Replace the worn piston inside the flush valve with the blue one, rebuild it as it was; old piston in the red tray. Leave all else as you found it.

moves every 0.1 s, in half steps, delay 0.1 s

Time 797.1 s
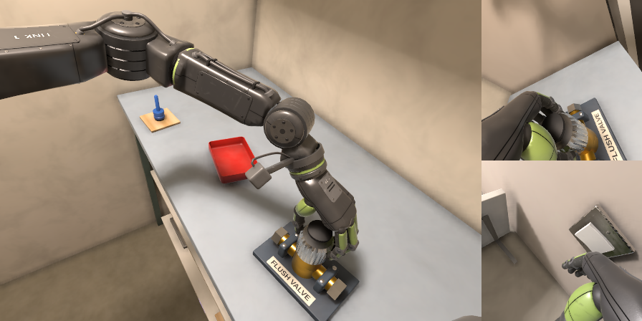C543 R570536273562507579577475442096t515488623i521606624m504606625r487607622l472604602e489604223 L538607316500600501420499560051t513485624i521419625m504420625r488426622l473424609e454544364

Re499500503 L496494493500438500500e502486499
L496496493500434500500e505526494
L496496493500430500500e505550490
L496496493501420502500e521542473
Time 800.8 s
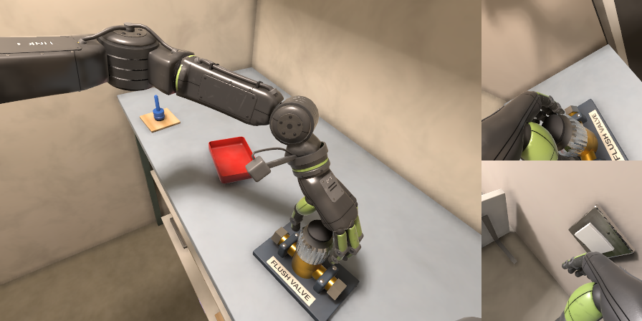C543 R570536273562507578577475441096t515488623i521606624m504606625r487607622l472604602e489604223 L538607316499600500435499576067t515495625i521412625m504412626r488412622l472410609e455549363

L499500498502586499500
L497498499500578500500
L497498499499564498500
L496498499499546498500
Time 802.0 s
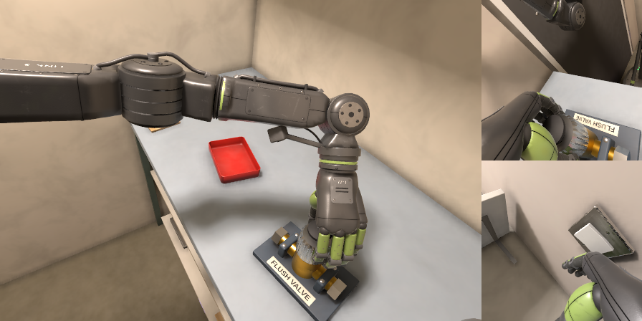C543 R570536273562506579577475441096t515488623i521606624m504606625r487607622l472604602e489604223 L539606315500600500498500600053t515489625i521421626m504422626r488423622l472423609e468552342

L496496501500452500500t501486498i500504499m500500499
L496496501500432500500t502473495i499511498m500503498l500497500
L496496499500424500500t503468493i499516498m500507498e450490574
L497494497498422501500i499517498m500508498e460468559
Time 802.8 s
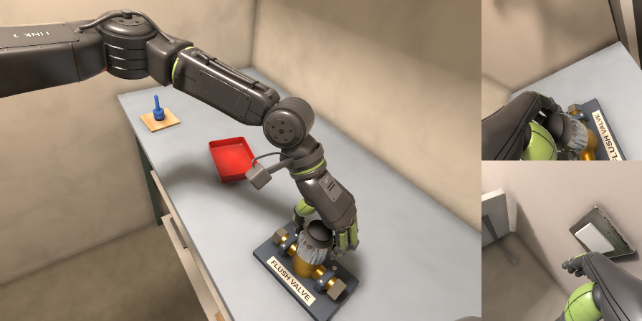C543 R570536273562506579577475441096t515488623i521606624m504606625r487607622l472604602e489604223 L538607316500600501419499558051t514485624i520419625m504420625r487427622l472425609e454544364

Re499500503 L496496493498438501500e501494497
L496496493500434500500e503536495
L496496495500428500500e508552487
L496496495501418502500
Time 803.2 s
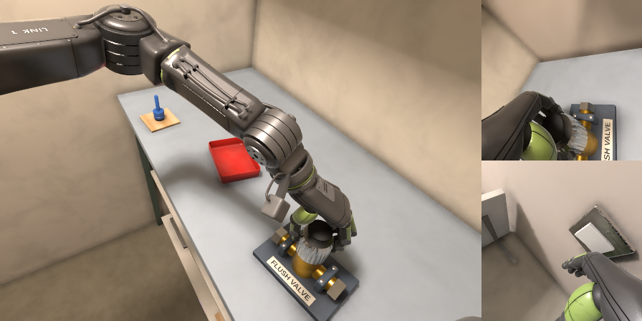C543 R570536273562506578577475441096t515488623i521606624m504606625r487607622l472604602e489604223 L538607316500600500400500506050t513485624i520419625m504420625r487428622l472425609e454545364

L496496495501408502500t506468492
L496496495501404502500
L496496495501402502500
L496498495501402504500
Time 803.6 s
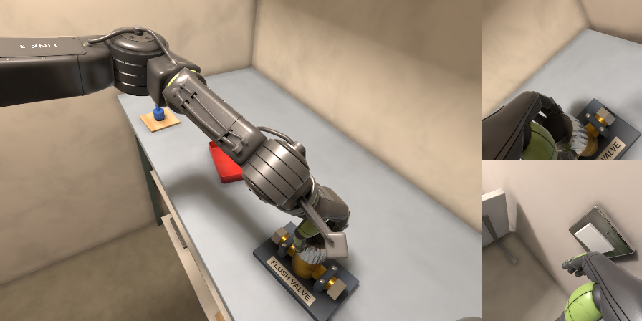C543 R570536273562506578577475441096t515488623i521606624m504606625r487607622l472604602e489604224 L538606316501600500415500448050t515485624i520419625m504420625r487428622l472425609e460547358

L496498495501402504500e550502411
L495498497501400502500
L495498497501406502500
L495498497499426504500
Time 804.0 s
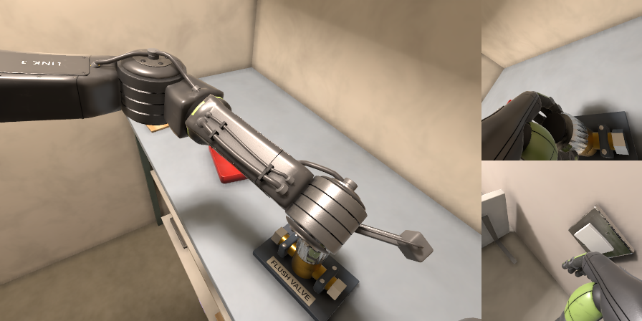C543 R570536273562506578577475441096t515488623i521606624m504606625r487607622l472604602e489604224 L538606316502600500472501404050t516485624i520419625m504421625r487428622l472425609e469549341

L493500498499450504500
L493500498499474503500
hold
Lt501468492m501512498
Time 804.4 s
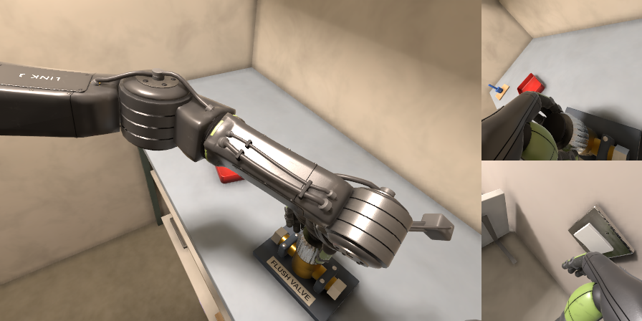C543 R570536273562506578577475441096t515488623i521606624m504606625r487607622l472604602e489604224 L538606316501600501503501400050t517485624i520419625m504421625r487428622l472425609e473551329

hold
Lt500476495i500517497m500509498
L496500499498502501500t500492499i500506499m500503499
L496500499498506501500t500501500i500499500m500499500r500499500l500499500
L496498499500514500500t500503500i500497500m500497500r500496500l500496500e501490510
L496498499500526500500t500505500i500495500m500495500r500494500l500494500
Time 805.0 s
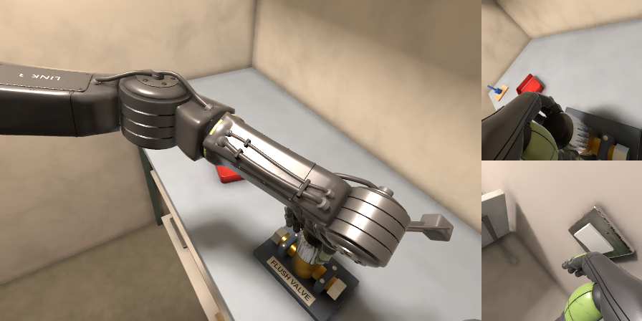C543 R570536273562506579577475441096t515488623i521606624m504606625r487607622l472604602e489604224 L538606315500600500500500400053t517487624i521417625m504419625r487427622l472425609e472551329

L498498501498558501500t499511500i500491500m500490500r500487500l500485500
L499496503500590500500t499508500i500491500r500487500
L499496503499604498500t498504500i500496500m500497500
L496496501499606498500t499499500i500503500e457480589
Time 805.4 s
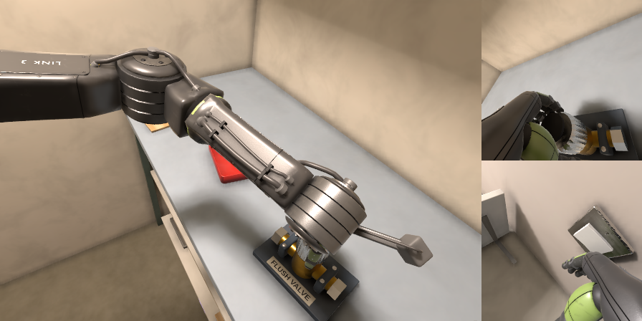C543 R570536273562506579577475442096t515488623i521606624m504606625r487607622l472604602e489604224 L538606315500600500442500419072t516496625i521407625m504410625r487412622l472410609e467549346

L497496499499606498500i500505500m500502500
L497496499499606498500
L500494500499598498500
L501496502497590499500e470480539
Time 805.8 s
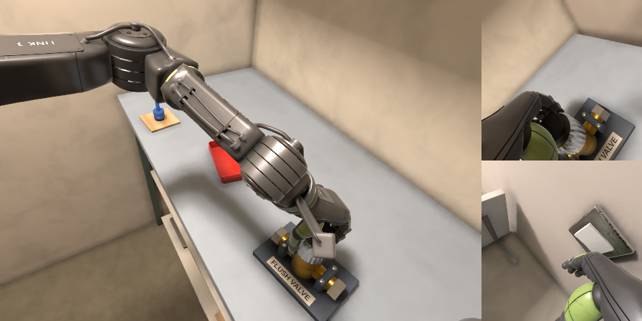C543 R570536273562506579577475441096t515488623i521606624m504606625r487607622l472604602e489604224 L538606315500600501403500475068t515494625i521412625m504412625r487411622l472411609e459546359

L501496502497582499500
L501494502499572498500
L503496501499566498500
L501498502500566500500
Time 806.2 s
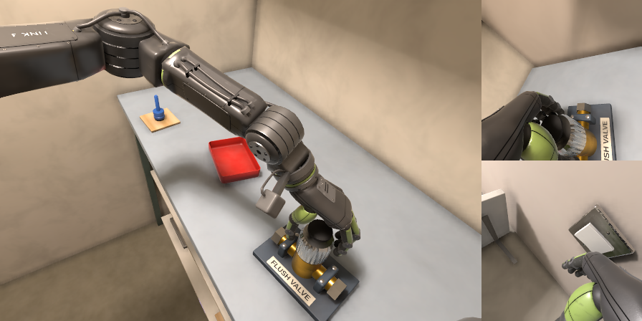C543 R570536273562506578577475441096t515488623i521606624m504606625r487607622l472604602e489604224 L538606315500600501406499534068t515494625i521412625m504412625r487411622l472411609e453544365

L501498502500568500500
L500498500499570498500e514526479
L498498501499572498500
L498498501501578497500
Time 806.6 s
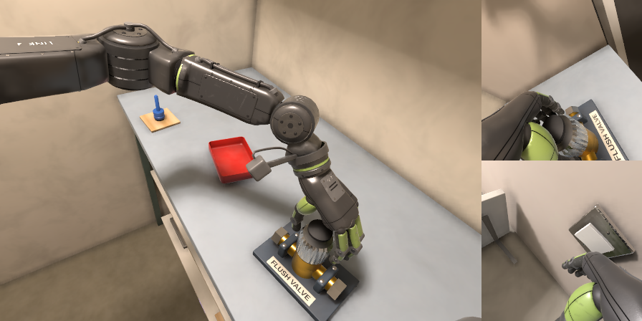C543 R570535273562506578577475441096t515488623i521606624m504606625r487607622l472604602e489604224 L539606316499600500440499580068t515494625i521412625m504412625r487411622l472411609e456550361

L497500499502586499500
L499498496499578498500
L497498497499566498500
L496500499502546499500
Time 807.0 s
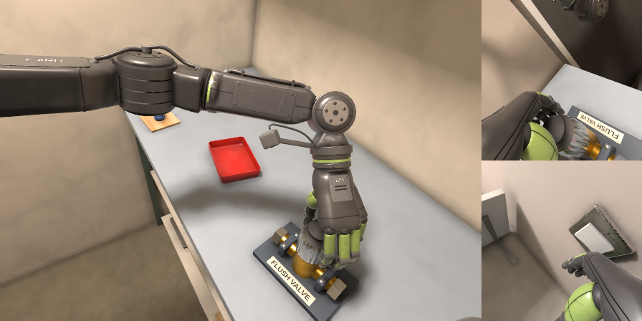C543 R570536273562507578577475441096t515488623i521606624m504606625r487607622l472604602e489604224 L539606315500600499488501599068t515494625i521412625m504412625r487411622l472411609e464552349

L496498499502522499500
hold
L495496504
L495496504500500500500
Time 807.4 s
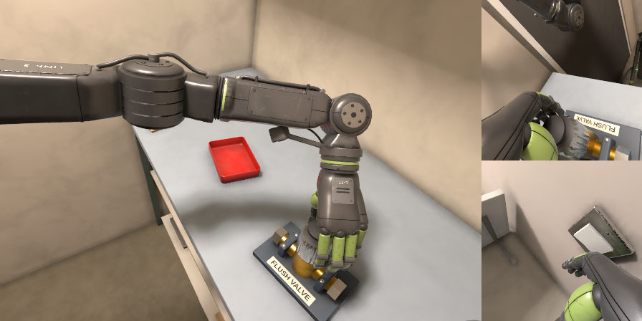C543 R570536273562506578577475441096t515488623i521606624m504606625r487607622l472604602e489604224 L539606315500600500503500600068t515494625i521412625m504412625r487411622l472411609e469551339

L496498501
hold
hold
L496498499500498500500t500490500i500511500m500511500r500510500l500509500
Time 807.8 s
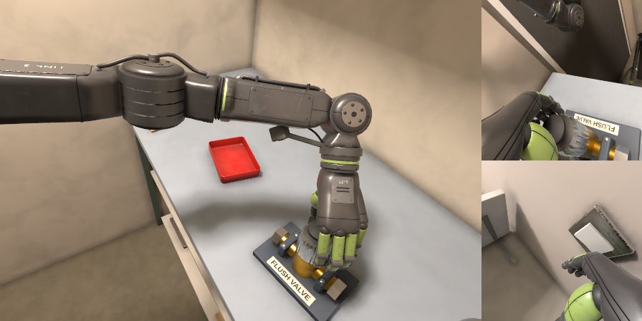C543 R570536273562506579577475441096t515488623i521606624m504606625r487607622l472604602e489604224 L539606315500600500503500600068t515494625i521412625m504412625r487411622l472411609e470551339

L494498502500494500500t500489500i500512500m500512500r500511500l500510500
L494496502500486500500t499489500i500512500m500512500r500511499l500510499
L496496499500474500500t500499500i500499500m500498500r500504499l500502499e478500545
L496496501500452500500t502486498i500505499m500499499
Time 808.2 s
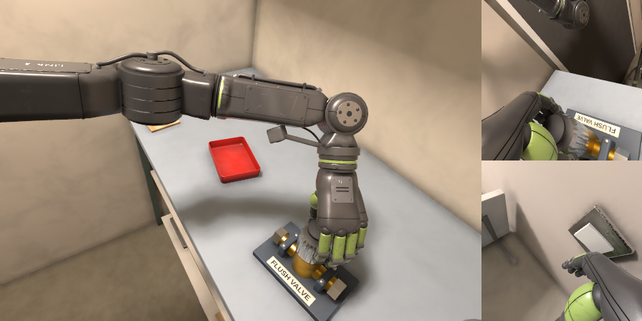C543 R570536273562506579577475441096t515488623i521606624m504606625r487607622l472604602e489604224 L539606315500600500492500600053t514489625i521421626m504422626r487423621l472422609e467551345

L496496501500432500500t503473495i500511498m500503498
L496496499500424500500t504468493i499516497m500507498
L496494495499422498500t504471494i499517498e462472558
L496494495499424498500t505468492i499522496m501512498r500504500l500504500
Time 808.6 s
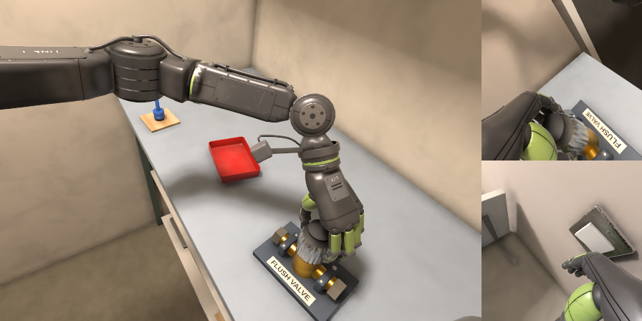C543 R570536273562507579577475442096t515488623i521606624m504606625r487607622l472604602e489604223 L539607316500600501448499585051t514485624i521419625m503420625r487423621l472421609e459551358

L496494495498430501500e483450526
L498494492498436501500
Re503500503 L496496493500438500500e503462501
Re501500502 L496496493500436500500e501496497
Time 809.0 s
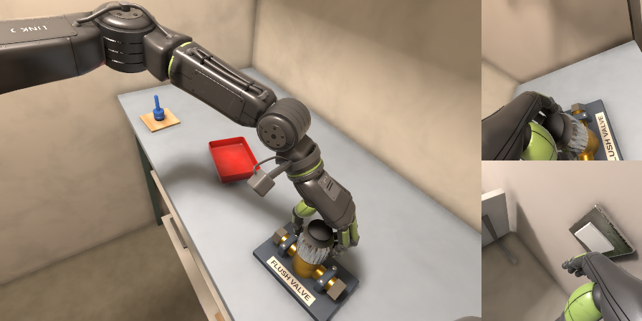C543 R570536273562507579577475441096t515488623i521606624m504606625r487607622l472604602e489604223 L538607316500600500412500548050t514485624i521420625m504421625r487427621l472425609e454541365

L496496493501432502500e501536496
L496496493501428502500e507550487
L496496495501418502500e524536469
L496496493501408502500
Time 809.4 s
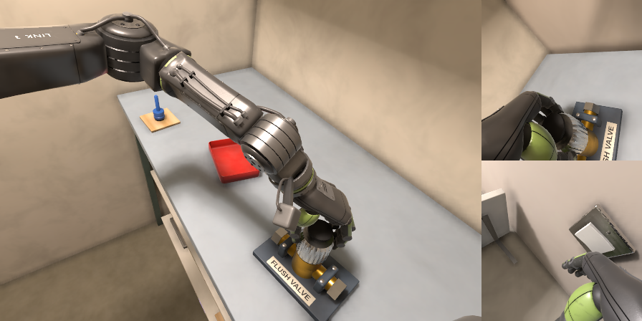C543 R570536273562507578577475441096t515488623i521606624m504606625r487607622l472604602e489604224 L538606316500600500400500497050t513485624i521419625m504420625r487427621l472425609e454545364

L496498493501404502500
L496498495501402502500t506469492i499523496e549506430
L496498495501402504500
L496498495501402504500e548504412
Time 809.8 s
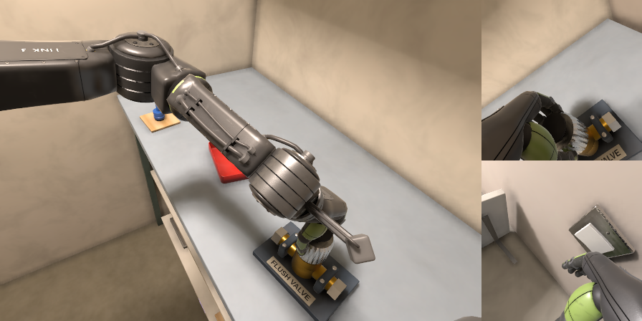C543 R570535273562506578577475441096t515488623i521606624m504606625r487607622l472604602e489604224 L538606316501600499427500431050t515485624i521419625m504421625r487427621l472425609e462548354

L497498497501402504500
L497500497501408504500
L495500497501428502500
L495500497501454502500
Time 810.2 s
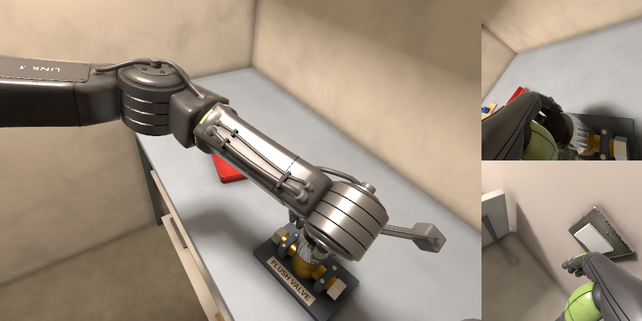C543 R570536273562506578577475441096t515488623i521606624m504606625r487607622l472604602e489604224 L538606316501600500488501401050t517485624i521419625m504421625r487427621l472425609e471550335

L496500499499478503500
hold
Lt502468492
hold
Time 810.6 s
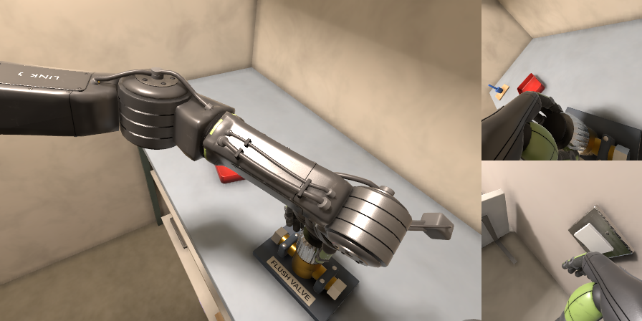C543 R570536273562506578577475441096t515488623i521606624m504606625r487607622l472604602e489604224 L538606316501600501502500400050t517485624i521419625m504421625r487427621l472425609e473551329

Lt501477496i500516498m500507499
Lt500493500i500505500m500502500
L496500499498506501500t500501500i500499500m500499500r500499500l500499500
L496500499498514501500t500503500i500497500m500497500r500496500l500496500e500494513
L496500499501528502500t500506499i500495500m500495500r500493500l500493500
L498496501500562500500t499511499i500490500m500490500r500486500l501488500
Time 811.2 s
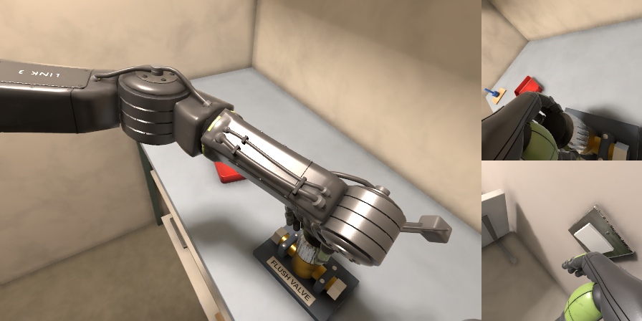C543 R570536273562506579577475441096t515488623i521606624m504606625r487607622l472604602e489604224 L538606315500600500491500400057t517489624i521415625m503418625r487423621l472421609e472550332

L498494501499592498500t498507500m501492500
L496496501499604498500t498503500i500497500m501497500l501495500e462484592
L496496501500606500500i500504500m500501500
L500496500500608500500e455484577
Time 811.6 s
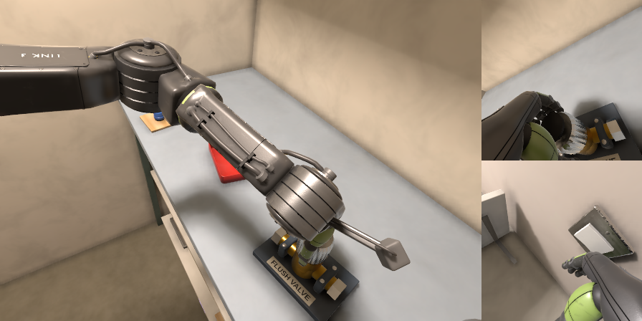C543 R570535273562506579577475442096t515488623i521606624m504606625r487607622l472604602e489604224 L538606315500600500426500433070t515495624i521409625m504411625r487412621l473412609e464547351

L500496500499606498500t500499500
L500494500499598498500
L498496501499590498500e468482539
L500496500497582499500
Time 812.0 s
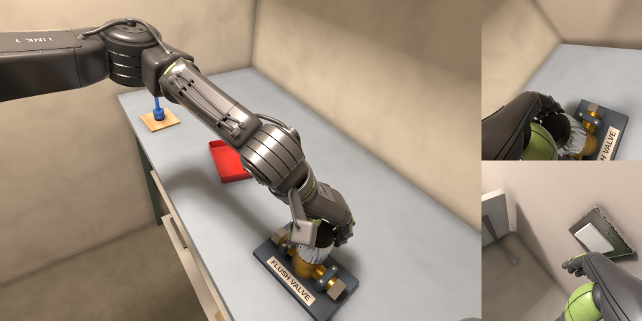C543 R570536273562506579577475442096t515488623i521606624m504606625r487607622l472604602e489604224 L538606315499600501400499494068t515495624i521412625m504412625r487412621l473412609e456546362

L503496501497572499500
L503496501499568498500
L501496502499566498500
L501498502499568498500
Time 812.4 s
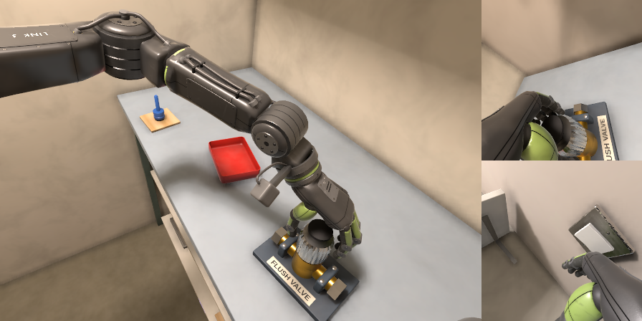C543 R570536273562506578577475441096t515488623i521606624m504606625r487607622l472604602e489604224 L538606315500600500415500553067t515494624i521412625m504412625r487412621l473412609e453546365

L498500501502570499500e517524476
L497498499502574499500
L499498498499580498500
L497500499499584498500
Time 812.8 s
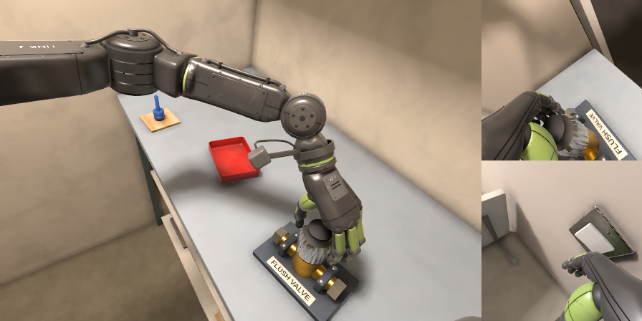C543 R570535273562506578577475441096t515488623i521606624m504606625r487607622l472604602e489604224 L539606316499600501449499586067t515494624i521412625m504412625r487412621l473412609e457550361

L497498499499576498500
L497498499502564499500
L496498499502540499500
L494498500502516499500
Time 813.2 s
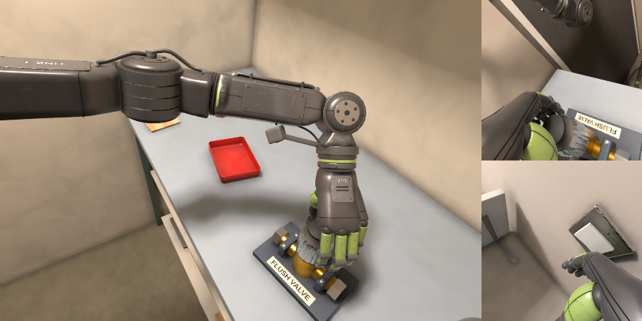C543 R570536273562506578577475441096t515488623i521606624m504606625r487607622l472604602e489604224 L539606315500600500499500600067t515494624i521412625m504412625r487412621l473412609e467551343

hold
hold
L497498503500500500500
hold
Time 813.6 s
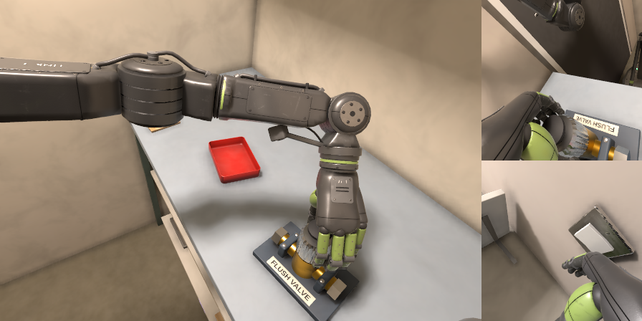C543 R570536273562506579577475441096t515488623i521606624m504606625r487607622l472604602e489604224 L539606316500600500503500600067t515494624i521412625m504412625r487412621l473412609e469551339

Lt500491500i500508500m500508500r500509500l499508500
L496496499500498500500t500487500i500512500m500512500r500513500l499512500
L496496499500492500500t500488500i500511500m500512500r500512500l499511500
L496498499500482500500t500499500i500499500m500499500r500503500l500501500
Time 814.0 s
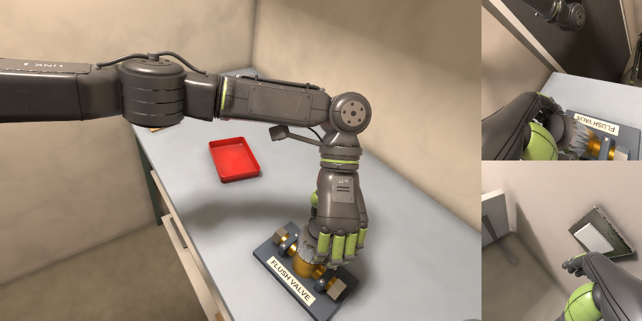C543 R570536273562506579577475441096t515488623i521606624m504606625r487607622l472604602e489604224 L539606315500600500502500600053t515488624i521420626m504421626r487422621l472422609e469551339

L496498501500470500500t501486498i500505499m500499499e476500550
L496496501500448500500t502473495i499511498m500503498
L496496499500430500500t504467493i499516498m501507498
L495494497499424498500i499517498
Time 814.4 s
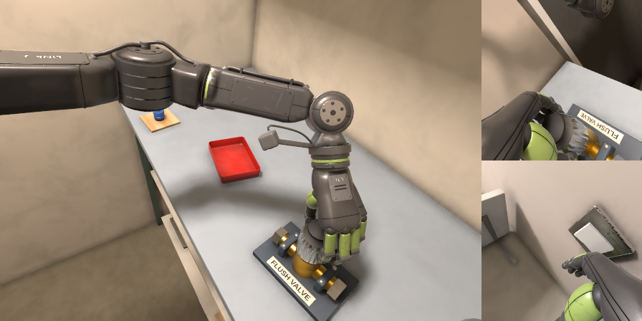C543 R570536273562507579577475442096t515488623i521606624m504606625r487607622l472604602e489604224 L539606316499600501471499596051t514486624i521419625m504420625r487422621l473421609e464551351

L496494495499424498500t505467492i499521496m501511498r500504500l500503500e464472553
L496494495498426501500
L498494492498430501500m500511498l500503500e488450521
L498494492498436501500e498446507
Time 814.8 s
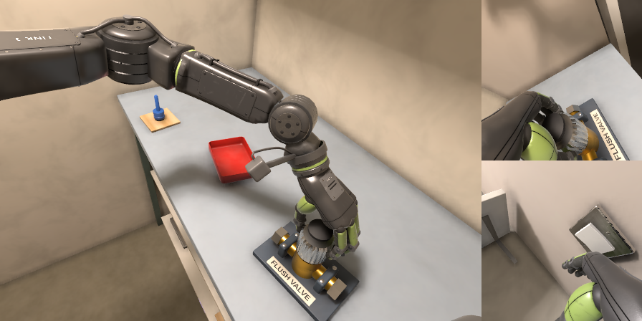C543 R570535273562506579577475442096t515488623i521606624m504606625r487607622l472604602e489604224 L538606316500600500424499565050t514485624i521419625m504420625r487426621l473423609e455546364

Re502498499 L496494493500438500500e501468502
Re502500499 L496496493500436500500e501508497
L496496493500432500500e503538495
L496496495500426500500e510550484
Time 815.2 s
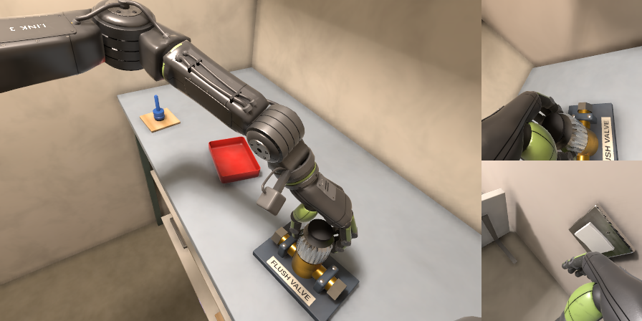C543 R570536273562506579577475441096t515488623i521606624m504606625r487607622l472604602e489604223 L538606316500600500401500516050t513484624i520419625m503420625r487426621l473424609e454542365

L498496494501414502500
L498496494501406502500
L498496494503404501500
L496498495503402501500t506468492e549508428
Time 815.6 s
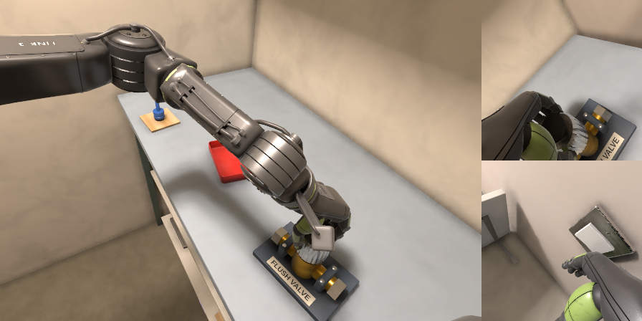C543 R570535273562506578577475441096t515488623i521606624m504606625r487607622l472604602e489604223 L538606316500600500413500451050t514484624i520419625m503420625r487426621l473424609e460548356

L497498497501402502500
L497498497501402502500e544504415
L497498497501400504500
L496498499501410504500
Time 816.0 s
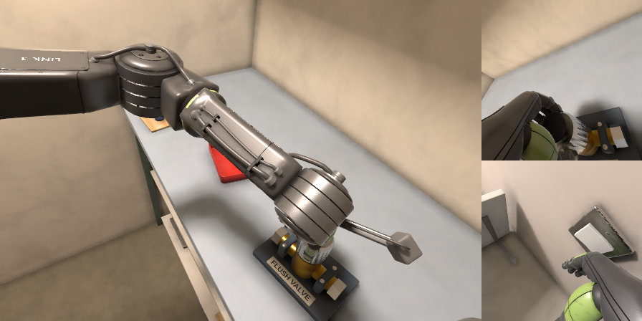C543 R570535273562506578577475441096t515488623i521606624m504606625r487607622l472604602e489604223 L538606316501600500460500408050t516484624i520419625m503420625r487426621l473424609e468549344

L496498499501434502500
L496496499501458502500
L494488500
L494482502
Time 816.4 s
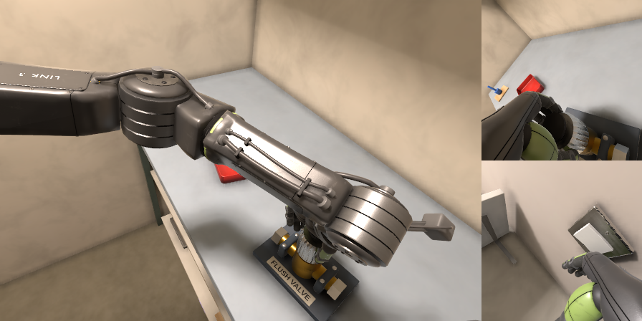C543 R570536273562506578577475441096t515488623i521606624m504606625r487607622l472604602e489604224 L538605315500600500503500400050t518484624i520418625m503421625r487426621l473424609e473551329

L496484501500500500500
Lt501468491
hold
hold
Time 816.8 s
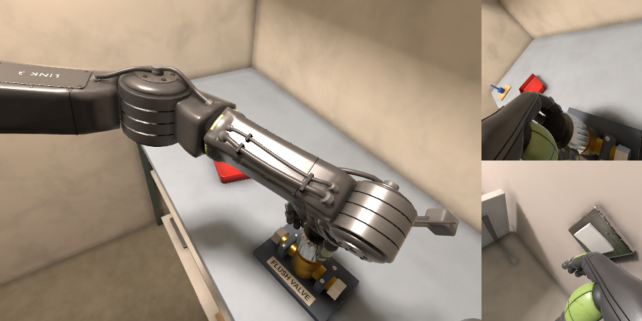C543 R570536273562506579577475441096t515488623i521606624m504606625r487607622l472604602e489604224 L538604315500600500503500400050t517484624i520419625m503421625r487426621l473424609e473550329

L498486501e500484500
L496474501500502500500t500468492e501478504
L497462503500512500500e497482516
L496456501500522500500e495478525
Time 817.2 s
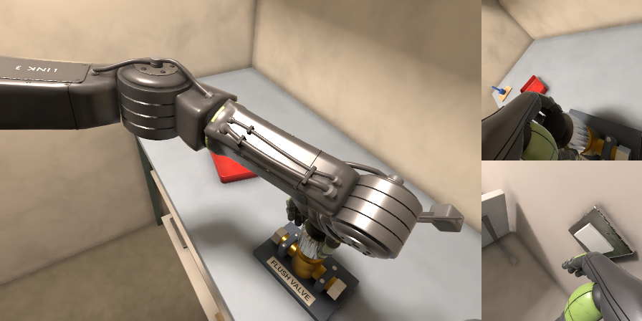C543 R570536273562506578577475441096t515488623i521606624m504606625r487607622l472604602e489604223 L538601315500600500501500400050t517484624i520419625m503421625r487426621l473424609e473547330

L496452501500530500500
L498450501500534500500
L498446501499536498500
L499450503499538498500
